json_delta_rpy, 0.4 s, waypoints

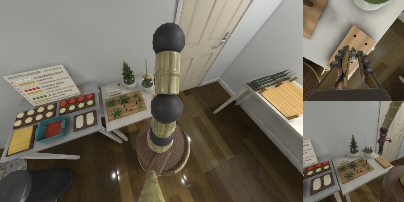R 275 -407 147, 0 0 -100, -2 -100 0, 19. Base. Camera 9 129 959, 27 -43 -86, -84 -54 0

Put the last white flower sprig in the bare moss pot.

{"arm": {"position": {"x": 104.9, "y": 8.8, "z": 52.6}, "rotation": {"roll": 0.2, "pitch": -0.2, "yaw": -1.2}, "grip": 0.13}, "base": {"forward": -0.1, "left": -0.1, "turn_left": 0.0}}
